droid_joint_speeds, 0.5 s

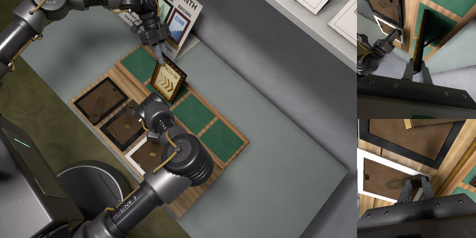R joints 106 3 -124 99 -55 11 -127, 493 -56 59, 0 0 -100, 75 66 0, 26. L joints 101 20 -119 54 -37 63 77, 667 122 203, -15 -73 -67, 94 10 -32, 15. Torso joints 717. Base. Camera 308 -300 1108, 26 21 -94, 77 -63 8

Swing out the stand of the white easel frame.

[-0.01, 0.00, -0.01, -0.01, 0.00, 0.00, -0.01, 1.00, 0.00, 0.00, 0.00, 0.00, 0.00, 0.00, 0.00, 0.58, 0.000, 0.000, 0.000, 0.000]
